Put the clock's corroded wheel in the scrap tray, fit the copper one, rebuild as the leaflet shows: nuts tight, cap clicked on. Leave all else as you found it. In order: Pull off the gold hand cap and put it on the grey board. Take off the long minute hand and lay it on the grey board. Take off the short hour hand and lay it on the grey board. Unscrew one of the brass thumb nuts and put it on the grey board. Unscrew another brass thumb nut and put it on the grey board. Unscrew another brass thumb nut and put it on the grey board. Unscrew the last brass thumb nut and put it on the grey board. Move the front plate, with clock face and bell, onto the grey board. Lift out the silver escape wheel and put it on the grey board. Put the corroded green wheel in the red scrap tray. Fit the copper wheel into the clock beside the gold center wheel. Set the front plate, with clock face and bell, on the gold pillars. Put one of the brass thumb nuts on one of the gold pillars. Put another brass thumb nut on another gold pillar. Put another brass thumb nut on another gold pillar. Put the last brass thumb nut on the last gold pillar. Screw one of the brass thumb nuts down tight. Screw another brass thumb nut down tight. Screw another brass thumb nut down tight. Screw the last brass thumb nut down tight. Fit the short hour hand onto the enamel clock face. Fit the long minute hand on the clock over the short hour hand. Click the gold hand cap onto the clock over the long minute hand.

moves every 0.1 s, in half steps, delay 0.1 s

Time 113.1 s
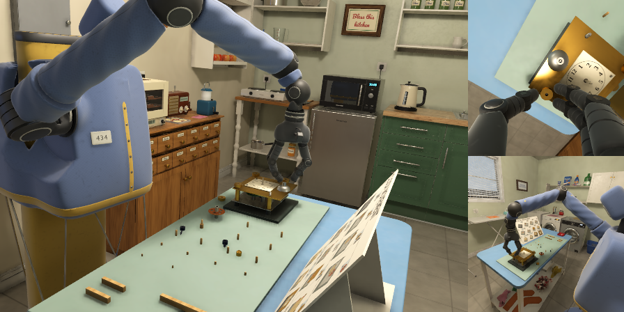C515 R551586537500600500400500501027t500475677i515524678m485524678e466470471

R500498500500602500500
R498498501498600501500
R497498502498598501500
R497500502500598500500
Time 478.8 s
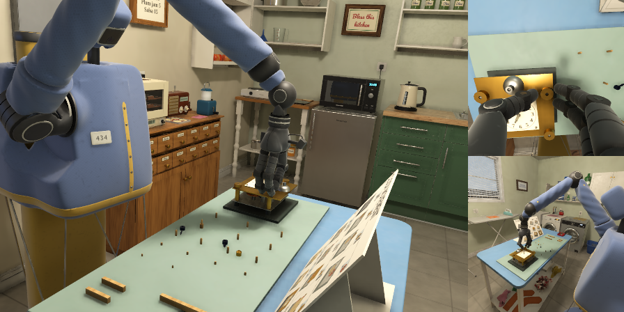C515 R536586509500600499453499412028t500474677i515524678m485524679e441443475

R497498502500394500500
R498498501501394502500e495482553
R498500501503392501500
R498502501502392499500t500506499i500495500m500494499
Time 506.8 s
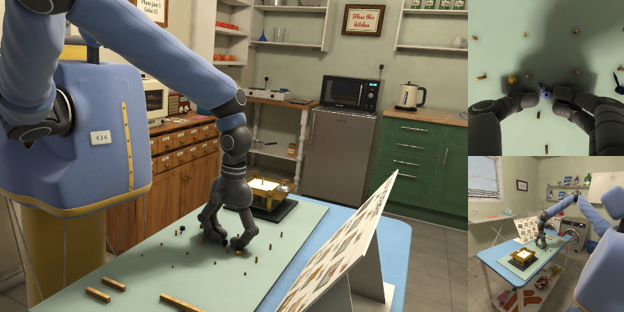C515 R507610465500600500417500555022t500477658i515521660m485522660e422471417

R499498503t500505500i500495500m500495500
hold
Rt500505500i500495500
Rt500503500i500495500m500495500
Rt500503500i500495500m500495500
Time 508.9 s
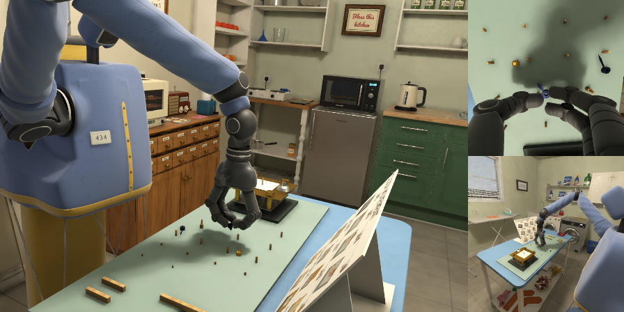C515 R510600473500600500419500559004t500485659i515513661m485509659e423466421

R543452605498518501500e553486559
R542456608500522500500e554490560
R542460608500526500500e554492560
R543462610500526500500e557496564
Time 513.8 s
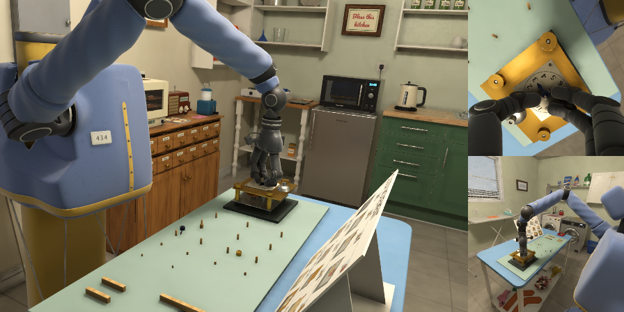C515 R533592530500600500459500591015t500479659i515518661m485515659e457467458

hold
R499496503
R499488503
R499478503
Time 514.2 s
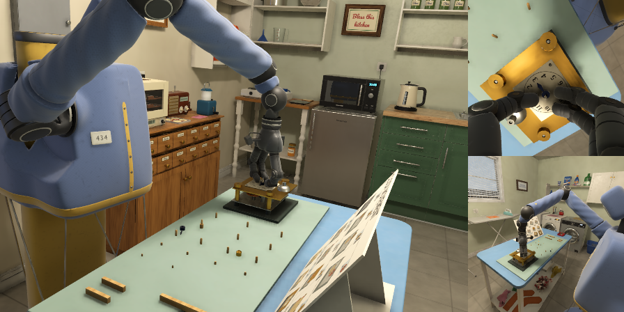C515 R533592530500600500459500591022t500477659i515522660m485521660e457467458

R499466503
R497460499
R487462491500498500500
R473472479500496500500e470480479
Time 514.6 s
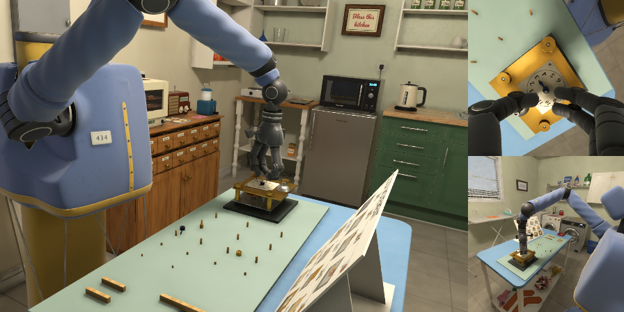C515 R533586529500600500459500591022t500477659i515522660m485521660e455464458

R449486457500490500500e455482455
R427502437500486500500e443490432
R413516425500482500500e434498418
R408522421500476500500e431502416
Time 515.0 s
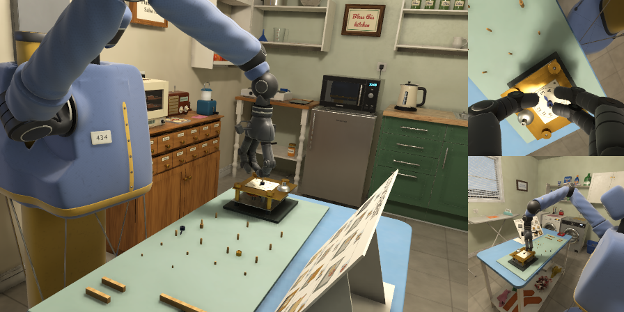C515 R523583520501600500453501588022t500477659i515522660m485521660e445460449

R407528419499472503500e430504419
R408534421499470503500e429508422
R408538421499468503500e427512425
R412536423499470503500e426516428
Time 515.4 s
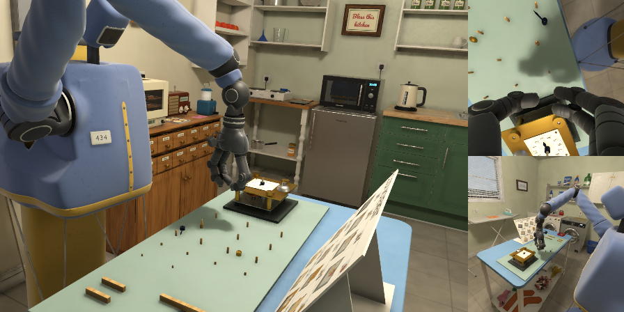C515 R500591500501600500434501575022t500477659i515522660m485521660e425461427

R419536431498472501500e432520434
R427534437500474500500e438520442
R440530450499480503500e450518454
R453524463499484503500e463518464
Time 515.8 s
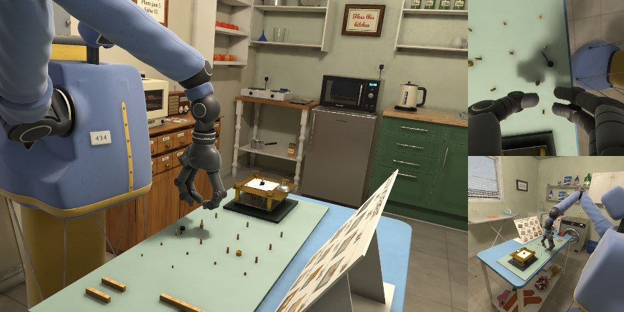C515 R484599485501600500420501560022t500477659i515522660m485521660e411465415

R471518476498490501500e478514476
R483512487498494501500
R493506497
R498500501
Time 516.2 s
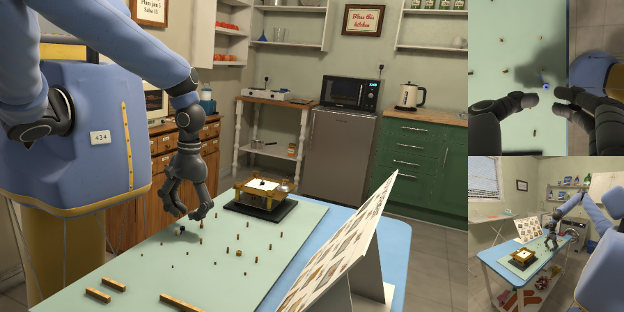C515 R478602480500600500416500555022t500477659i515522660m485521660e408467412

hold
hold
hold
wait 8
R499504503500498500500
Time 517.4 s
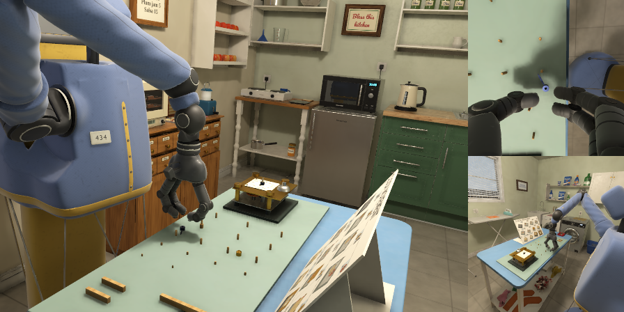C515 R478603480500600500416500555022t500477659i515522660m485521660e408467412

R499512503
R499520503
R501522502500498500500
R499524503
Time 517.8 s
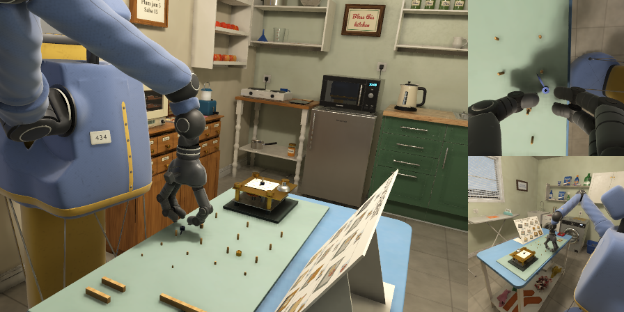C515 R478607480500600500416500554022t500477659i515522660m485521660e410469411

R499522503
R499514503
hold
hold
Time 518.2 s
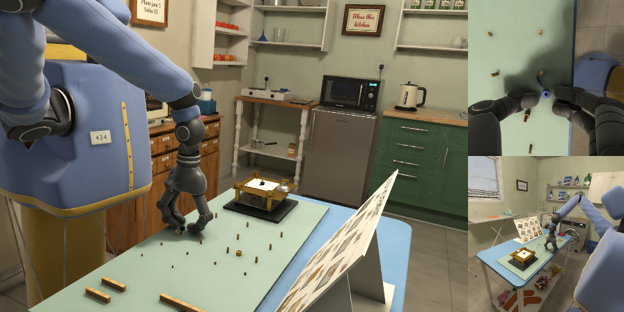C515 R478610480500600500415500553022t500477659i515522660m485521660e412472410

Rt500506500i500496500m500496500
Rt500507500i500495500m500495500
Ri500495500m500495500
Rt500504500i500495500m500495500
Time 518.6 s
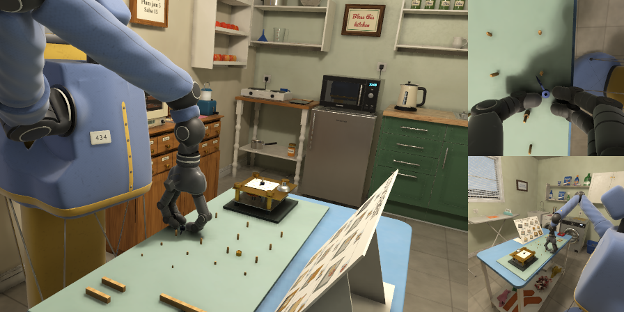C515 R478610480500600500415500553013t500482659i515518660m485518660e412472410

Rt500503500i500495500m500495500
Ri500495500m500495500
Rt500503500i500495500m500495500
Rt500498499i500500499m500495500
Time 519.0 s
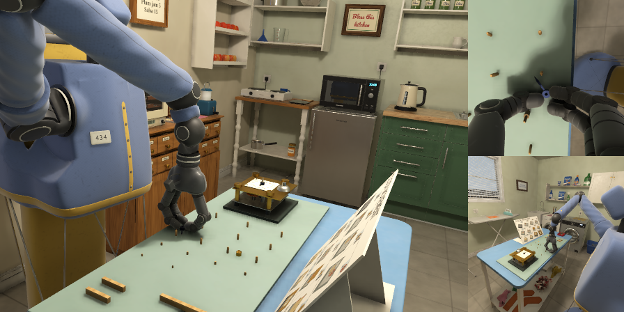C515 R478610480500600500415500553006t500485659i515514661m485512660e412472410

Ri500501499m500495500
Rt500502498i500498498m500500499
Rt500504499i500496499m500500499
Rt500504499
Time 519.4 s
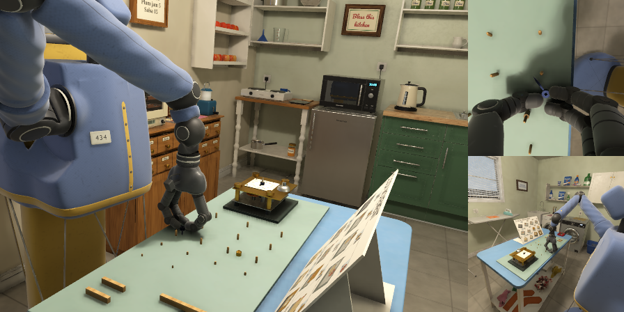C515 R478610480500600500415500553004t500485658i515514660m485508660e412472410

hold
hold
R498490501
R499480503e487490501
R505464508500496500500e485478510
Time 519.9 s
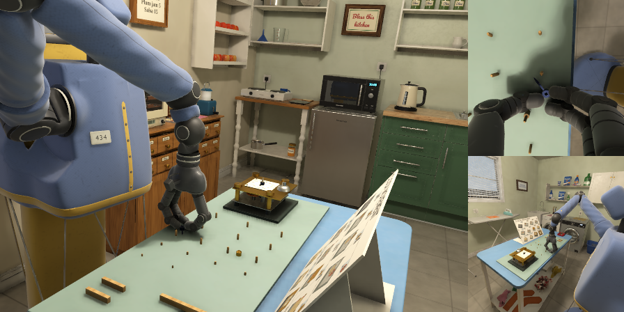C515 R478610480500600500415500553004t500485659i515514661m485509659e412471410

R516450518500492500500e490472518
R538438538500484500500e511466533
R560436557500474500500e536464550
R575442574500464500500e558466565
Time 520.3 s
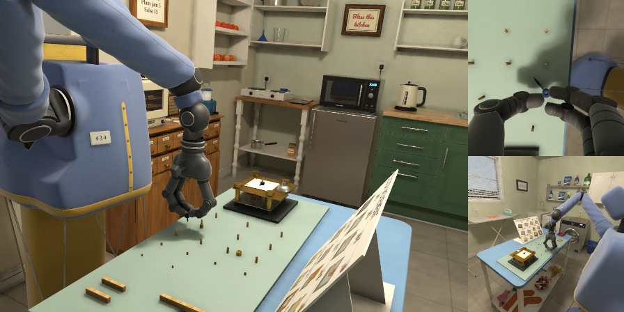C515 R483598485500600500411500545004t500485659i515514661m485509659e414462419

R584450582500456500500e567470573
R588460587500448500500e573476579
R589468588502444499500e573482582
R589472588502442499500e570484586
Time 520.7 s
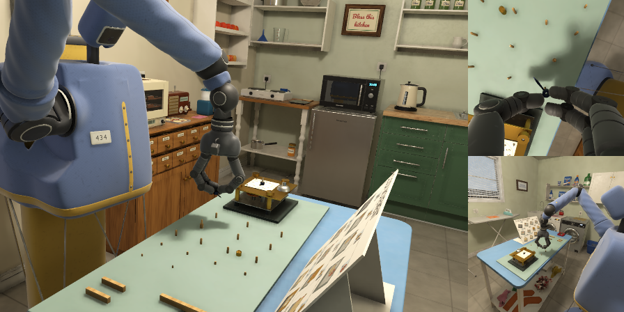C515 R502588503499600500401499512004t500485659i515514661m485509659e429456437

R588474587501444497500e567488588
R583480583501448497500e560492585
R576484575502452499500e552496578
R563486562502460499500e542498566
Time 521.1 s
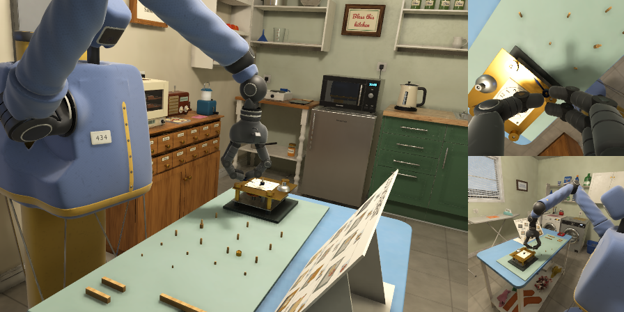C515 R518584519499600500403499475004t500485659i515514661m485509659e440453452

R548490546501470497500i500495498
R532494532501480497500
R517496520501490497500
R506498510
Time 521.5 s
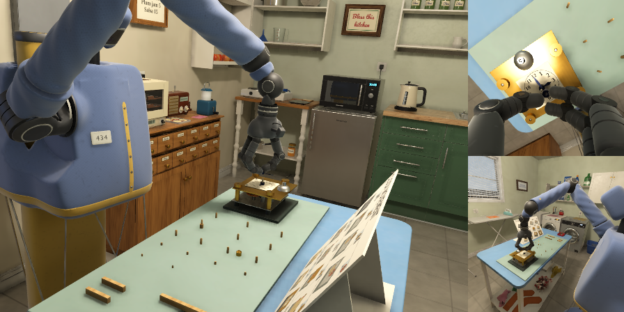C515 R529582529499600500412499453004t500485659i515514661m485509659e447453465

R500498504502498499500
hold
hold
hold
